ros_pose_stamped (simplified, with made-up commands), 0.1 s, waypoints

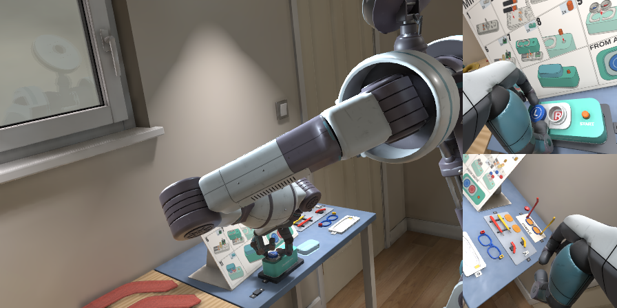R 506 -473 224, 0 0 -100, 88 48 0, 2, tips 24 42 133, 27 75 135, 9 54 93. L 480 132 65, 1 0 -100, -88 -48 -1, 18, tips 25 -32 133, 26 -86 135, 9 -55 82. Base. Camera -361 1078 740, 69 -68 -24, -72 -68 -14
right_pose: {position: {x: 0.5056, y: -0.4729, z: 0.2244}, orientation: {x: 0.511, y: 0.859, z: 0.000, w: 0.001}}
right_gripper: {position: 0.0024}
right_thumb: {thumb_x: 0.0240, thumb_y: 0.0418, thumb_z: 0.1335}
right_index: {index_x: 0.0266, index_y: 0.0749, index_z: 0.1355}
right_middle: {middle_x: 0.0086, middle_y: 0.0543, middle_z: 0.0931}
left_pose: {position: {x: 0.4799, y: 0.1321, z: 0.0655}, orientation: {x: -0.861, y: 0.508, z: -0.004, w: 0.002}}
left_gripper: {position: 0.0180}
left_thumb: {thumb_x: 0.0255, thumb_y: -0.0316, thumb_z: 0.1330}
left_index: {index_x: 0.0257, index_y: -0.0855, index_z: 0.1351}
left_middle: {middle_x: 0.0088, middle_y: -0.0546, middle_z: 0.0815}
base: {forward: 0.0000, left: 0.0000, turn_left: 0.000}

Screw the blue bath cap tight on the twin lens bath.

right_pose: {position: {x: 0.5058, y: -0.4720, z: 0.2237}, orientation: {x: 0.511, y: 0.859, z: 0.001, w: 0.004}}
right_gripper: {position: 0.0026}
right_thumb: {thumb_x: 0.0239, thumb_y: 0.0415, thumb_z: 0.1332}
right_index: {index_x: 0.0261, index_y: 0.0746, index_z: 0.1357}
right_middle: {middle_x: 0.0086, middle_y: 0.0544, middle_z: 0.0932}
left_pose: {position: {x: 0.4794, y: 0.1318, z: 0.0656}, orientation: {x: -0.894, y: 0.447, z: -0.005, w: 0.012}}
left_gripper: {position: 0.0125}
left_thumb: {thumb_x: 0.0239, thumb_y: -0.0363, thumb_z: 0.1330}
left_index: {index_x: 0.0256, index_y: -0.0853, index_z: 0.1352}
left_middle: {middle_x: 0.0087, middle_y: -0.0546, middle_z: 0.0933}
base: {forward: 0.0003, left: 0.0000, turn_left: 0.000}
